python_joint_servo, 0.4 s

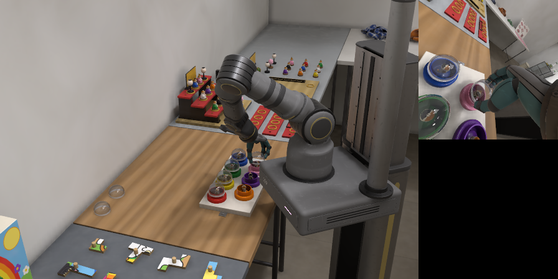R joints 0 50 -58 137 12 26 96, 103 -281 74, 0 0 -100, -93 -36 0, 45, tips 13 11 104, 17 69 105, 3 68 105. Torso joints 552. Base. Camera 686 1103 936, -25 -85 -46, -95 30 -3
arm.servo_j([-0.002, 0.869, -1.011, 2.384, 0.211, 0.445, 1.681])
arm.gripper.move(0.045)
arm.move_thumb(0.013, 0.011, 0.104)
arm.move_index(0.017, 0.069, 0.105)
arm.move_middle(0.003, 0.068, 0.105)
torso.move(0.552)
base.move(0.000, 0.000, 0.000)

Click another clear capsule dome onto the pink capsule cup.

arm.servo_j([-0.094, 1.015, -0.989, 2.337, 0.230, 0.505, 1.793])
arm.gripper.move(0.031)
arm.move_thumb(0.013, 0.025, 0.103)
arm.move_index(0.018, 0.059, 0.104)
arm.move_middle(0.003, 0.064, 0.104)
base.move(0.000, 0.000, 0.001)
